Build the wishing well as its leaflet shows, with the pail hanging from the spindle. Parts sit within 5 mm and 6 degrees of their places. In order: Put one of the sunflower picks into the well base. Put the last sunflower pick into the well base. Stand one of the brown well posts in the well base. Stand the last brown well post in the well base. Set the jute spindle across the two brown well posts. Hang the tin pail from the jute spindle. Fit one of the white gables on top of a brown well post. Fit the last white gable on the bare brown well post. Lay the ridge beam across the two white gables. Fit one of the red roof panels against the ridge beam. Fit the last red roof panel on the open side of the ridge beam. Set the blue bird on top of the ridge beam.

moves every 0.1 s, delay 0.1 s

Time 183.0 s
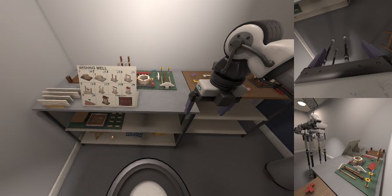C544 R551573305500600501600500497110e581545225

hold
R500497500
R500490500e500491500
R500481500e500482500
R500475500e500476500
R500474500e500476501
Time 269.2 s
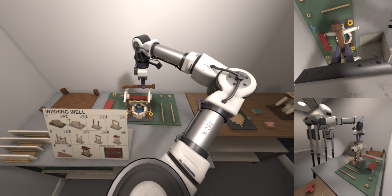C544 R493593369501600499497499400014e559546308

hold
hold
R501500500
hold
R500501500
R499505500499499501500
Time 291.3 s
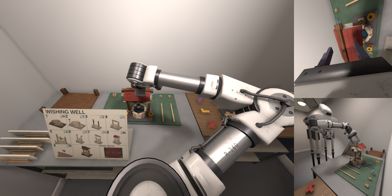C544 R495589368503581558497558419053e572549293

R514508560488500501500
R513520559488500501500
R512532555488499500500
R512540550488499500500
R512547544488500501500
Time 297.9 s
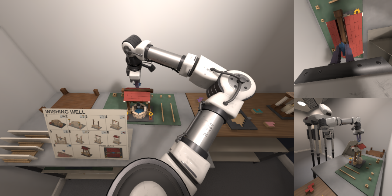C544 R486589369500598521497521402015e560547307

hold
R499506501
R498511502499501500500
R498513502
R499511501
R500510500
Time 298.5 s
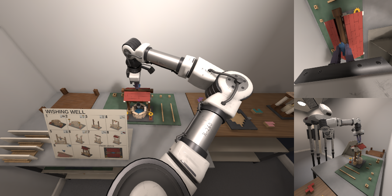C544 R485593369500598520497520402015e560549308

R501507500
R500504500
hold
hold
hold
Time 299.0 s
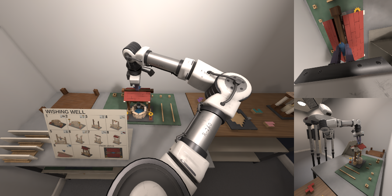C544 R485595369500598521497521402015e560550308

R500502500500500501512
hold
hold
hold
hold
hold
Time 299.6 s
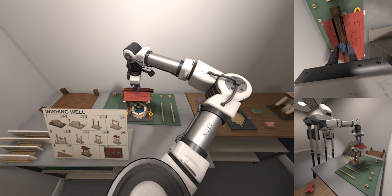C544 R485596369499598521496521402027e561550308

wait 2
R500489498
R500479495
R500473488
R500474480
R500475465
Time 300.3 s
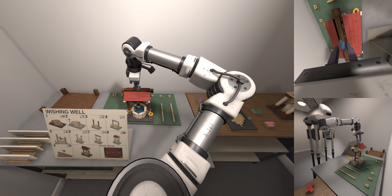C544 R485588366499598521496521402027e561546305

R499477454
R499482456
R499487467499500499500
R499492481
R500495490
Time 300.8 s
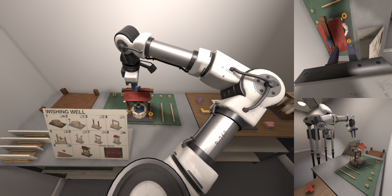C544 R484578347500598521497521402027e565540298

R500498496
hold
hold
hold
hold
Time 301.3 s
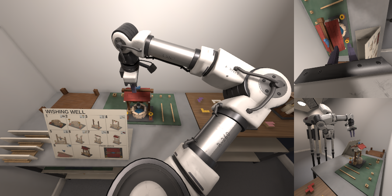C544 R484577346500598520497520402027e565540297

hold
hold
hold
hold
hold
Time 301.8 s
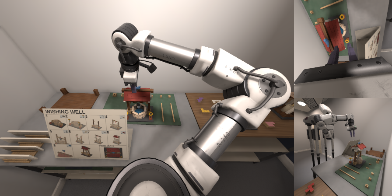C544 R484577346500598520497520402027e565540297

done
